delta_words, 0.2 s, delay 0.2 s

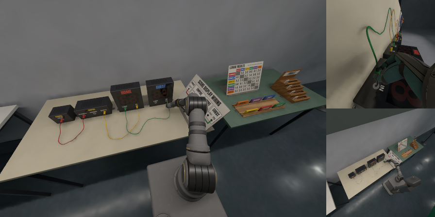R 47 704 647, -21 69 69, -96 0 -28, 3, tips 13 29 104, 13 51 105, 5 37 53. Base. Head -14 49. Camera 758, 0 76 65, 100 0 0

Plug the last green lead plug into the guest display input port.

R down 4 away 2 tipnear 1 ccw 3 tipright 1 close 3t501508498i501492498m500500500 B500500500 E501500
